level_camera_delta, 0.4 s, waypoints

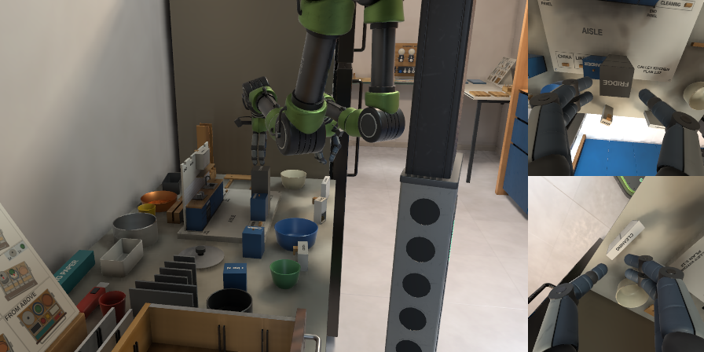R 230 489 1643, 1 100 0, -85 1 -53, 23, tips 0 -21 146, 12 20 147, -12 20 147. L -12 431 1467, -1 100 -2, 16 2 99, 65, tips 0 41 145, 12 -41 147, -12 -41 146. Base. Camera 640, 0 32 95, 100 0 0

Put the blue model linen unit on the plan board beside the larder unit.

R438500482500479501501t500500500i500500500m500500500 L500500500502500499499 B500500500
